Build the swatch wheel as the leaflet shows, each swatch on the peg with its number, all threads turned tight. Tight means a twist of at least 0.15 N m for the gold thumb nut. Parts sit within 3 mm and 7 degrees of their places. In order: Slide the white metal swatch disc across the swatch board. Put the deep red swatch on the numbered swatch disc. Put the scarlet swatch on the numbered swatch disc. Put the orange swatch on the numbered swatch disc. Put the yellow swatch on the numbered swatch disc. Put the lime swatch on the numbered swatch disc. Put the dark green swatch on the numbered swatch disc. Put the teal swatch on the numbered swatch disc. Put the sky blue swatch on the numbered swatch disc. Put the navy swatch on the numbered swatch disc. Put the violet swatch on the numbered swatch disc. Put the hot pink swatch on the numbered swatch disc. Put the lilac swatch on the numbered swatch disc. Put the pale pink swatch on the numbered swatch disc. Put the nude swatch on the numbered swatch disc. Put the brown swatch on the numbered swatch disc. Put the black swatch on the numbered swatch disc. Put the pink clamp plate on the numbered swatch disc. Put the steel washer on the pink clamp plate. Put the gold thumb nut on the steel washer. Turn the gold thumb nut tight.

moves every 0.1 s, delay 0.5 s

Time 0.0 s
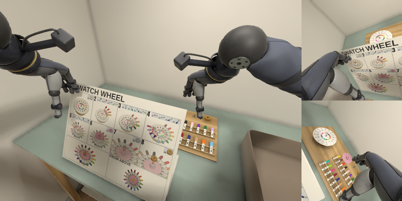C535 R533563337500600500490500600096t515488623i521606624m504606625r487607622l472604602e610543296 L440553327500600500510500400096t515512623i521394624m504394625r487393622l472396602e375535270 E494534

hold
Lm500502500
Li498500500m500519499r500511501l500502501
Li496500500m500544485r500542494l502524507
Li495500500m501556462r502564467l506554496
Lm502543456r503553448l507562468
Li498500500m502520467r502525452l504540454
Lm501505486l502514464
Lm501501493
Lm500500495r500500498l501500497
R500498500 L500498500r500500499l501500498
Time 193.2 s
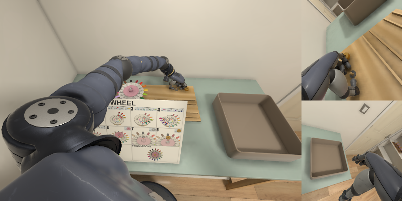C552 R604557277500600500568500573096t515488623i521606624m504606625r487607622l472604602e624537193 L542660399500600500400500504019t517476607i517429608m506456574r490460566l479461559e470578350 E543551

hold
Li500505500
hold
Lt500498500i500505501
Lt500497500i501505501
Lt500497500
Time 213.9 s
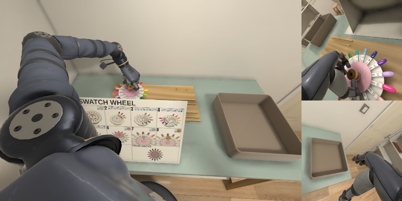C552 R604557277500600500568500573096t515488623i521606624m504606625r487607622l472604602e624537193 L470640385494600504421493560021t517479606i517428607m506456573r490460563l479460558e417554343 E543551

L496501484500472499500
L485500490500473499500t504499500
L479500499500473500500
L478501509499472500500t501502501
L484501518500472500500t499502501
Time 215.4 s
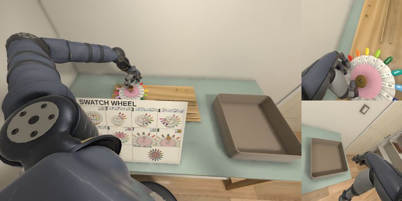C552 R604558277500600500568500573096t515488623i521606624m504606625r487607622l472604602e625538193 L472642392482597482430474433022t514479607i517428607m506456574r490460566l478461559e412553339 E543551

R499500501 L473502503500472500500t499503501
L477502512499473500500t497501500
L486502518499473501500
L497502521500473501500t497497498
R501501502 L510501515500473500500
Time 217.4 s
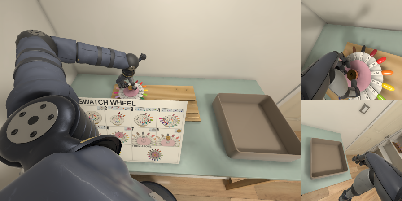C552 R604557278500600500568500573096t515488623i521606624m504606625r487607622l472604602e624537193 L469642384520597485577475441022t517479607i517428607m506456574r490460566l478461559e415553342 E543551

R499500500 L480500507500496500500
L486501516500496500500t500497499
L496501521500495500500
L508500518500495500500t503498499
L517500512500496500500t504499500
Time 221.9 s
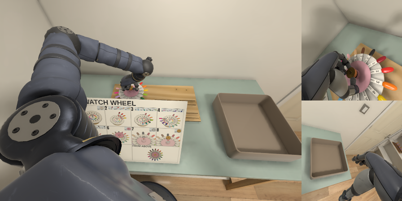C552 R604557277500600500568500573096t515488623i521606624m504606625r487607622l472604602e624537193 L469643384499600500594501467012t517473606i518435607m506456572r490460564l479460557e431553349 E543551

L500500500500523500500m500500497l500499498
L500500500500529500500i501510496m500500497r500499497l500499498e477504489
L500500501500530500500t500492497m500500497l500499498
L500500501500520500500i501511495m500499498
Lt500491497i502511495m500499498r500499499
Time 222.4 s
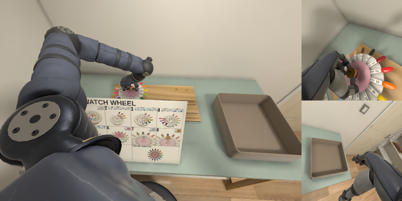C552 R604557277500600500568500573096t515488623i521606624m504606625r487607622l472604602e624537193 L469643384499600500593501464012t517473606i518434607m506456568r490460560l479460554e431553349 E543551

L500500500500501500500t500490496i502512495
Lt500489495i502513494r499498499
L501500500500501500500t501488495i503514493
L500500500500509500500
L500500500500519500500
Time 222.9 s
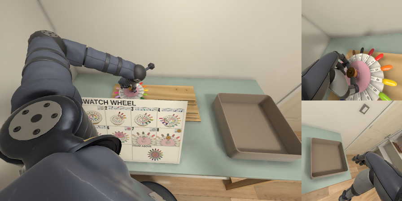C552 R604557277500600500568500573096t515488623i521606624m504606625r487607622l472604602e625537193 L469642384499600500570501428012t518472606i517434607m506456564r490459557l478458551e421554345 E543551

L500499501500524500500
L500499501500524500500
L501500500501516500500
hold
L501499500500502499500
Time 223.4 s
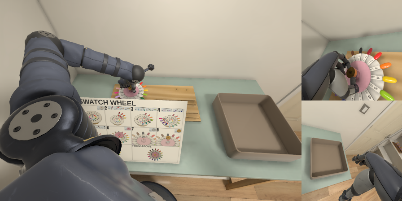C552 R604557277500600500568500573096t515488623i521606624m504606625r487607622l472604602e624537193 L469643384499600500562501421012t518472606i518435607m506455562r490457556l478458551e419554344 E543551

hold
L501499500500500500500
hold
hold
L501500500500508500500
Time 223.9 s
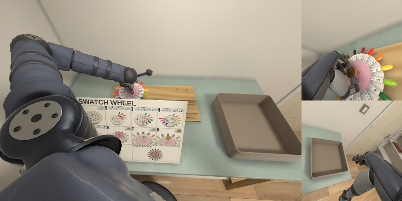C552 R604557277500600500568500573096t515488623i521606624m504606625r487607622l472604602e624537193 L469643384499600501537501407012t519472606i518435607m506455562r490457556l478458551e412554339 E543551

L501500501500519500500
L501499501500524500500
L501499500500524500500
L501500500500517500500
Lt497488495i502514494
hold
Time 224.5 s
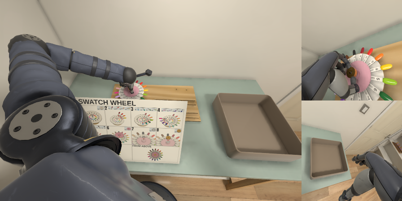C552 R604557277500600500568500573096t515488623i521606624m504606625r487607622l472604602e624537193 L469643384500600501532501405012t519472606i518435607m506455562r490457556l478458551e410554338 E543551

hold
L502500500500511500500
L502500500500522500500
L501500500500525500500
L502500500499524499500
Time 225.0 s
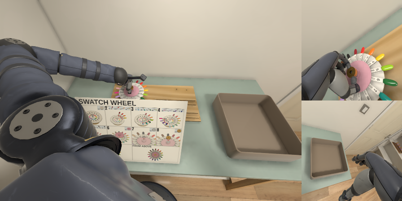C552 R604557277500600500568500573096t515488623i521606624m504606625r487607622l472604602e625537193 L469643385500600501500501400012t520472606i518435607m506455562r490457556l478458551e404554332 E543551

L504499499500515499500
L504499498500505500500
hold
hold
L500499499500500500500
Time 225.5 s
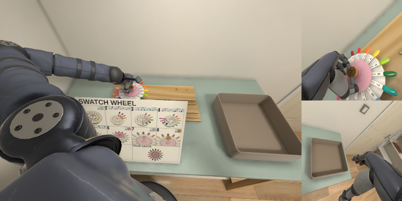C552 R604557277500600500568500573096t515488623i521606624m504606625r487607622l472604602e625537193 L469643385500600501475501403011t517471606i517435608m506455562r490457556l478458551e401554329 E543551

hold
hold
hold
hold
L500499499
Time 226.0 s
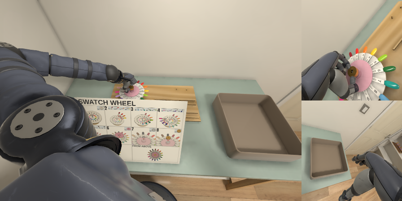C552 R604557277500600500568500573096t515488623i521606624m504606625r487607622l472604602e624537192 L469642385500600501462501407010t518471606i518436608m506455562r490457556l478458551e399553327 E543551

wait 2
Lt499490496
Lt499495498i501506497
Lt500501500i500501500
Lt500502500i500499500
L500500500t500503500i500498500
Lt499504500i499497499
Lt499508500i499491499m500501503r500501502l500501502
Lt499508501i499490499m500501506r500501504l501502503
Lt499506500i499494500m500500507r501503505l501502506
Lt499502500m500500506r500501506l500500504
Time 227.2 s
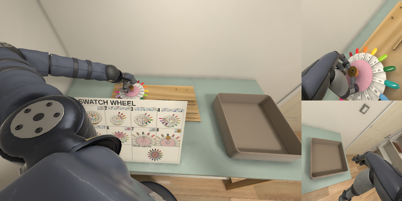C552 R604557277500600500568500573096t515488623i521606624m504606625r487607622l472604602e624537193 L469642385500600501463501407011t518471606i517435608m506455562r490457556l478458551e399553327 E543551

Lm500500506r500500504l500500502
Lr500499503l500500502
Lr500500502
L501495499m500500501r500500502
L502488497l500500501
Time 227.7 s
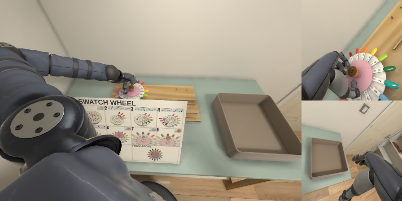C552 R604557277500600500568500573096t515488623i521606624m504606625r487607622l472604602e624537193 L469642386500600501462501407026t517481607i516424607m506456568r490459560l479460554e399553327 E543551

L501480496499503500500r500501501
L500472496499508500500l501500501
L500470492500516500500
Re500500500 L499473487500524500500e487490482
Re500500499 L499476485500529500500e490484486
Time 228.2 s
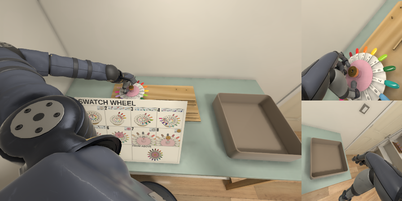C552 R604557277500600500568500573096t515488623i521606624m504606625r487607622l472604602e624537193 L469642385500600501462501407026t516481607i516425608m506456574r490459565l478460558e398553327 E543551

L499480485500531500500e494485489
L500483486500530500500
L500486489500526499500
L500491490499521499500
L500495494499513500500
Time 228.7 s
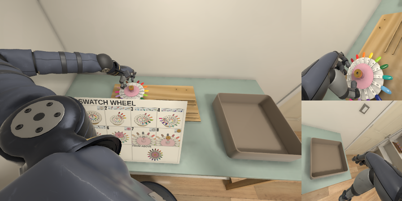C552 R604557277500600500568500573096t515488623i521606624m504606625r487607622l472604602e624537193 L469629382500600500446500416026t516481607i516425608m506456574r490460566l479460559e392551319 E543551

L500498498500505500500
hold
hold
hold
L501507508500504500500
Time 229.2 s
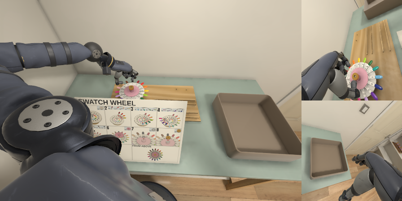C552 R604557277500600500568500573096t515488623i521606624m504606625r487607622l472604602e624537193 L469619374501600500409501458026t516481607i516425608m506456574r490460566l479460559e390547315 E543551

L503516516500509500500
L504525522500513500500
L504532525500514500500
L504536519500511500500
L502536511500507501500
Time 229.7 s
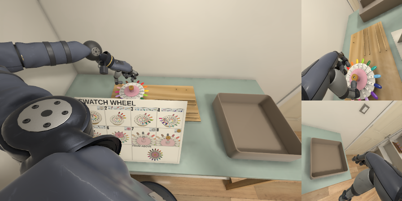C552 R604557277500600500568500573096t515488623i521606624m504606625r487607622l472604602e624537193 L469619374501600500408501462026t516481607i516425608m506456574r490460566l479460559e390547315 E543551

L500529504
L500520500
L500510500
hold
hold
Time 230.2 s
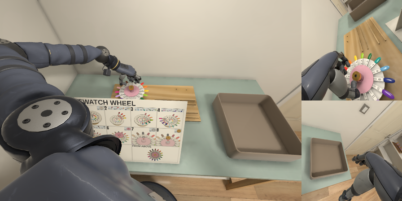C552 R604557277500600500568500573096t515488623i521606624m504606625r487607622l472604602e624537192 L471635385501600499401501483026t516481607i516425608m506456574r490460566l479460559e400552328 E543551

hold
hold
hold
L501500500
hold
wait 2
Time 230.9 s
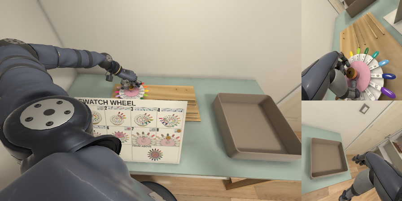C552 R604557277500600500568500573096t515488623i521606624m504606625r487607622l472604602e624537193 L471643386500600500401500484026t516481607i516425608m506456574r490460566l479460559e404554332 E543551

L500499499t501495500i501505500
L499499499
Li501505500
Li500505500
Li500505500
L500500500500502500500t500498500i500505500
L500500500500511500500t500497500i500505500
L500500500500520500500t500496500i500499500
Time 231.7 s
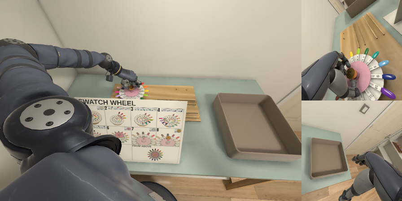C552 R604557277500600500568500573096t515488623i521606624m504606625r487607622l472604602e624537193 L471642385500600500401500484021t517478607i517428608m506456574r490460566l479460559e404554332 E543551

L501500500500524500500t500496500i500499500
L501500500500523500500t500498499i501504498
L501500500500514499500t500494497i502511496m500500498r500499498l500500498
L501500500500505500500t500488495i503516493m500500497r500500497
Lt500487495m500500497l500500497
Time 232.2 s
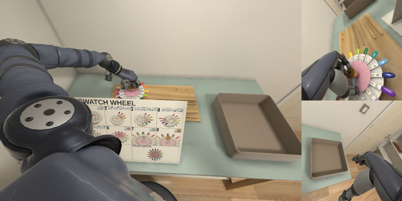C552 R604557277500600500568500573096t515488623i521606624m504606625r487607622l472604602e624537193 L471642386500600500400500492015t517475607i517434608m506456574r490460566l479460559e405555333 E543551

Lt500486494i503515493m500500497r500500497
L500499500500502500500m500500497r500500497l501499498
L500499500500510500500m500500497l501499498
L500499500500518500500t499488495i501513494m500500497r500500497l501499498
L501499500500522500500t500487495i502514493m500500497l500500498e517503512
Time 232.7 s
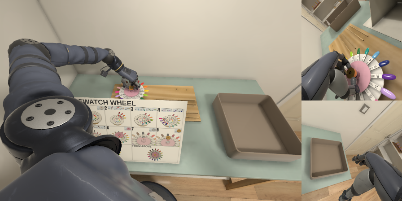C552 R604557277500600500568500573096t515488623i521606624m504606625r487607622l472604602e624537193 L471642385501600500403501523013t518474606i517434608m506456572r490460564l479460558e410557337 E543551

L501500500500521500500i502515493m500500497r500499497l500500498
L500499500500513500500m500500497l500500498
Lt498487495i503514493r500499498
hold
L500500499m500499499r499499499l500499499
